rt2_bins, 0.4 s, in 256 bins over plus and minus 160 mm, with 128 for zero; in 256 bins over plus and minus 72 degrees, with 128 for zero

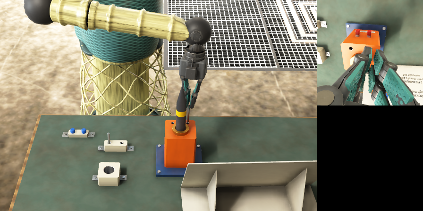R 766 125 225, 18 -9 -98, 42 91 -1, 7. Base. Camera 1971 -218 1201, -77 15 -62, 19 98 0

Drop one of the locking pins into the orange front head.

0 127 127 123 129 128 128 254 128 128 128
